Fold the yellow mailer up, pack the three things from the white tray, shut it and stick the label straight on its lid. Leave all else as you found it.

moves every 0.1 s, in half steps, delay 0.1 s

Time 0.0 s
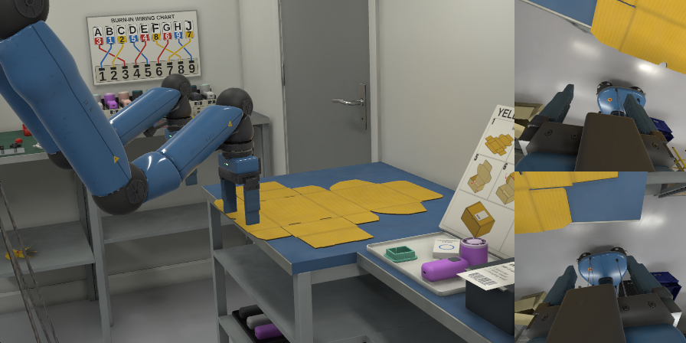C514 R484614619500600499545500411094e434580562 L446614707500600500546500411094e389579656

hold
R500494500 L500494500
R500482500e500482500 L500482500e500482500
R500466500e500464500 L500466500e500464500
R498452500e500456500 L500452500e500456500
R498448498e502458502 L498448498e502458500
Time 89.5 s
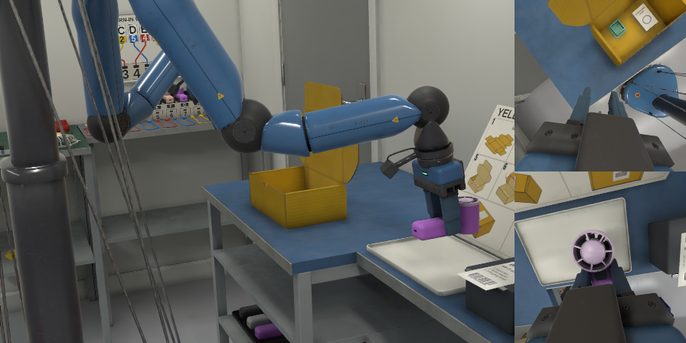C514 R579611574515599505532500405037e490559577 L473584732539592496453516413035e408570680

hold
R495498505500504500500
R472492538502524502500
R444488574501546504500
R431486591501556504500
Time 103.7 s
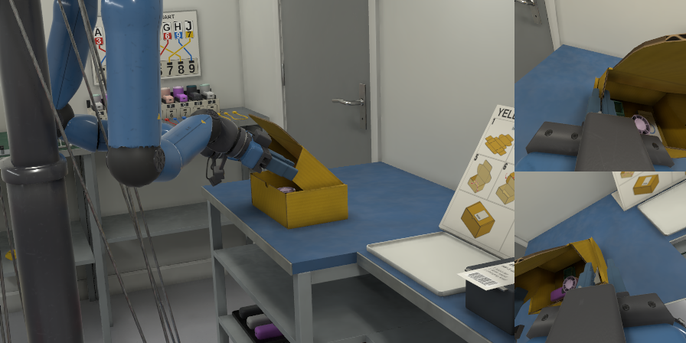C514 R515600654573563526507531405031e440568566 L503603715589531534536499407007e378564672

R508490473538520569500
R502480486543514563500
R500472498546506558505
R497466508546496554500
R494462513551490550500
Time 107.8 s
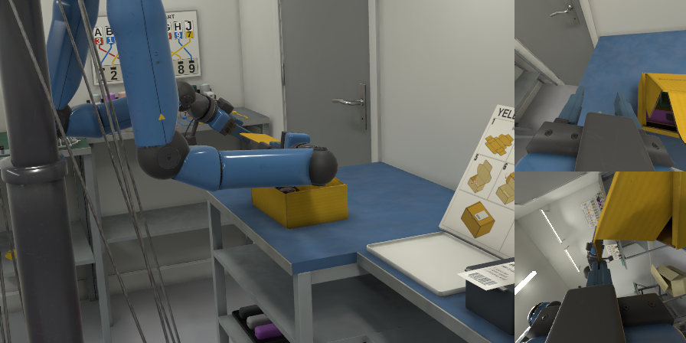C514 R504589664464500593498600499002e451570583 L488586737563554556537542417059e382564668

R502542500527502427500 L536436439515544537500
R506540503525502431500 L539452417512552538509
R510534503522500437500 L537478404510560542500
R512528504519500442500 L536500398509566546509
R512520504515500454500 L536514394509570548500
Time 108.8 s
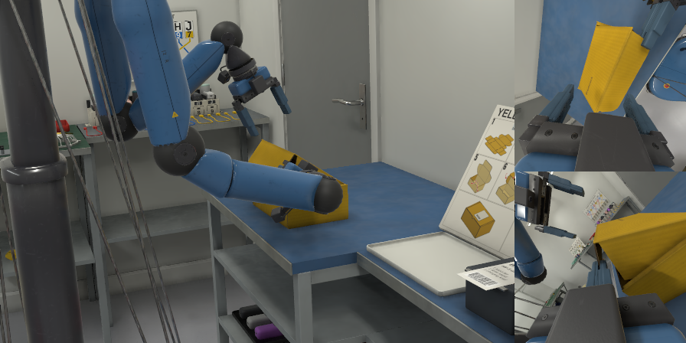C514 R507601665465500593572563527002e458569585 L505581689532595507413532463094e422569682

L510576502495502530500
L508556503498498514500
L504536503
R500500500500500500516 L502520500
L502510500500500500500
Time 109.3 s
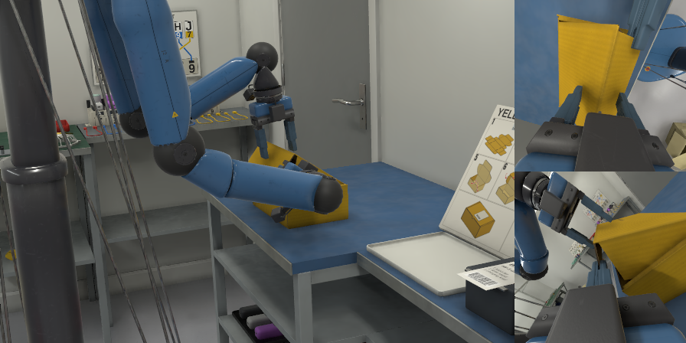C514 R507601665465500593572563527002e458569585 L507597688512599504407513464065e426568683

hold
hold
hold
hold
R501498496
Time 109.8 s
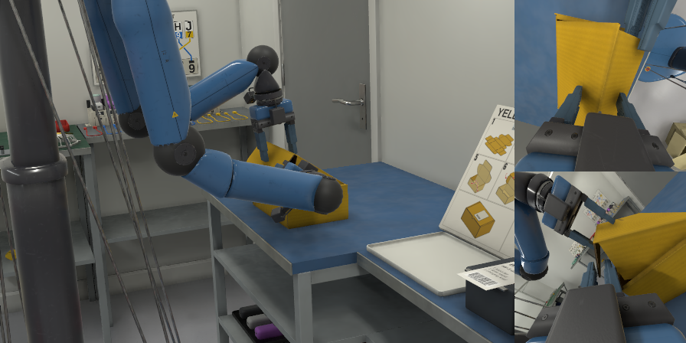C514 R507601665464500593572563527018e458569585 L507598688512599504407513464065e426568683

R510498473
R526500449496504497497
R560500440480516485500
R591498445462526472500
R611500477454524471500
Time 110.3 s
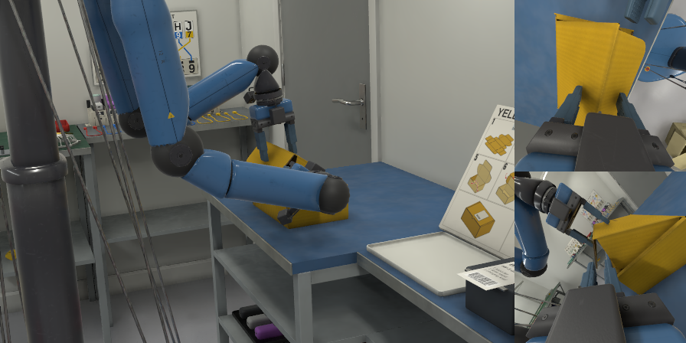C514 R513601655470508595577561519018e457569583 L507598688512599504407512464065e426568683

R617506514453518475500
R614512548454510481495
R604516571454504485493
R585522594455500487500
R564526611455498489500
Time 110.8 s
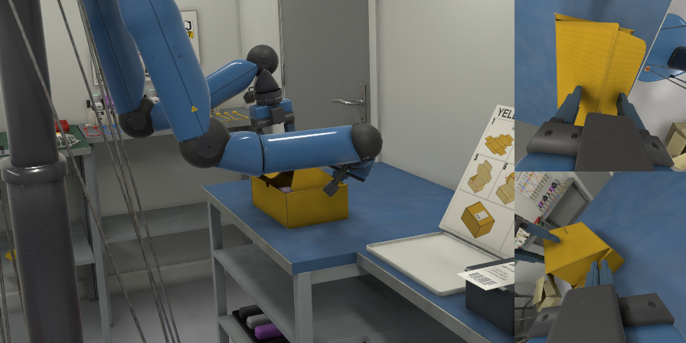C514 R543604661488552585589543486006e473566589 L507598688512599504407512464065e426568683

R536532619455496489500
R515534616457494489494
R494532590462494494500
R484526564468494499500
R480524550471494504500
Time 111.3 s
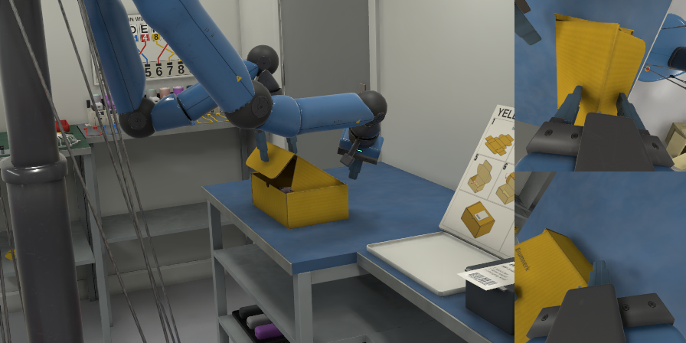C514 R551612689490581557593528476000e492552611 L507598688512599504407512464065e426568683

R481524548473494504500
R482520540477494503500
R489508521
hold
hold
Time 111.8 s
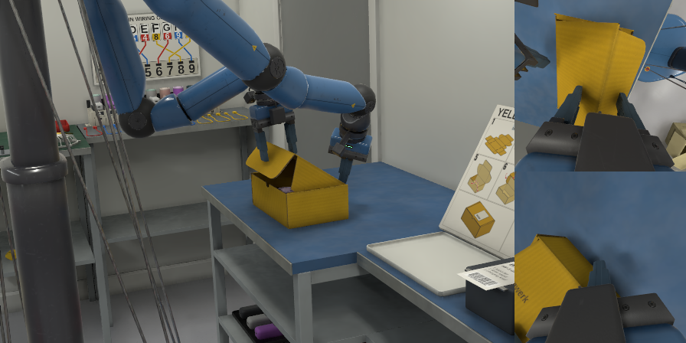C514 R547618700485591538593526475000e499537627 L507598688512599504407512464065e426568683

hold
hold
hold
R483500493497500504500
R466500487495498507500 L502500500500500498497
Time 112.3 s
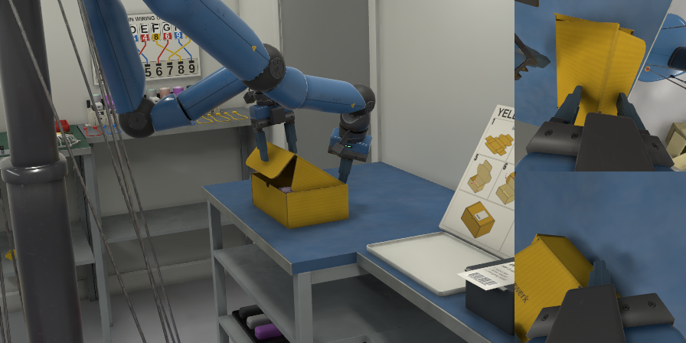C514 R546617700485591538593526475000e498539626 L507598688512599504407512464065e426568683

R466502487497498506500 L504500503
R479500491 L507502505502502498500
R490500497 L509504505506502489500
L510506503510500477500
L510506503510500473487
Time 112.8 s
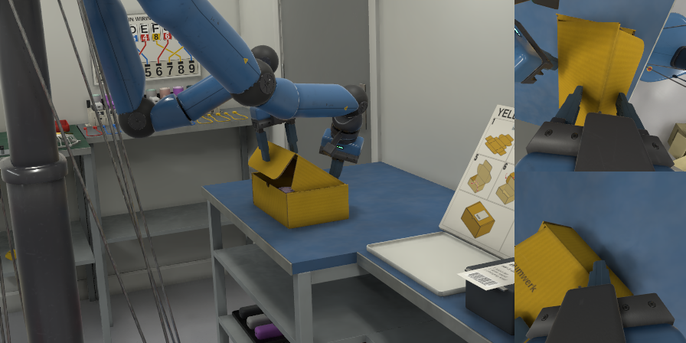C514 R540618697482591537593528475000e494544624 L508598689515599505408516466063e425568683

R496500499 L510504503510500473481
L510504503510500475500
R498500500 L506504503508500477496
L504508503508500477500
L500514500507500479500
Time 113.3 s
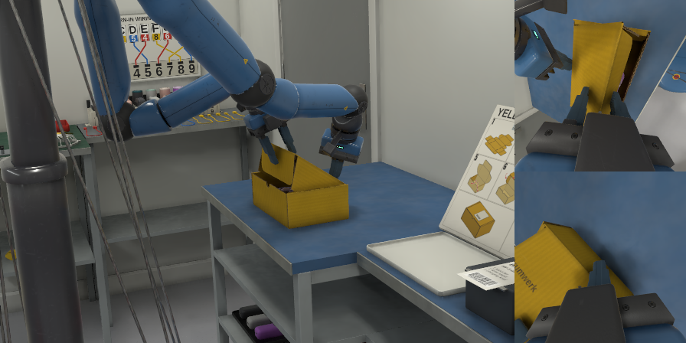C514 R540618698482591537593528475000e493545624 L510599690537592513414539468041e413570682

L498516500507500483500
L494518499506500487507
L490522497503500490500
L486524496501500494520
L485526494
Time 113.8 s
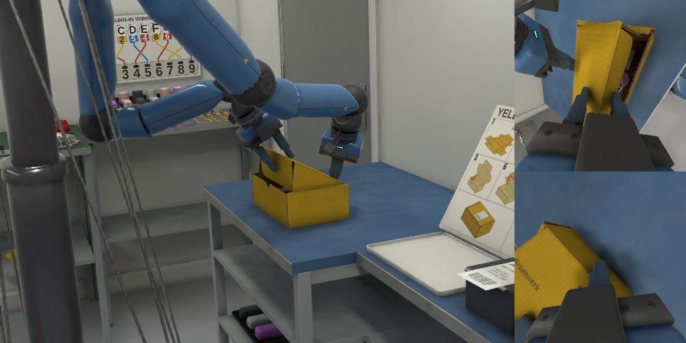C514 R540617698482591537593528476000e493545624 L509603689550584518421553471043e400569682

R500498498 L481526493499500504530
R515482494 L479524493493500519500
R530464486502502500510 L477522490487500534503
R528462474511506496506 L483518493489500531500
R516472460520512491500 L490514497493500519500
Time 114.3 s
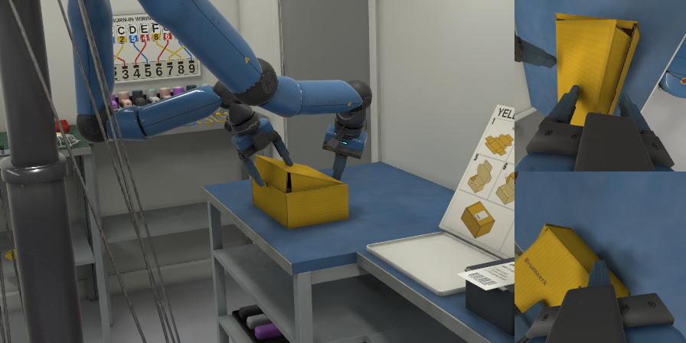C514 R544613696482591537593528475000e495544623 L504609687539591514415541468076e403569682

R508476451524516488500 L492512497494500513500
R506472450524518488507 L492510497496500512500
R510464437528522492500 L494512497496500512500
R517454416531528497507 L498516500496500512500
R521456402530532501500 L500518500
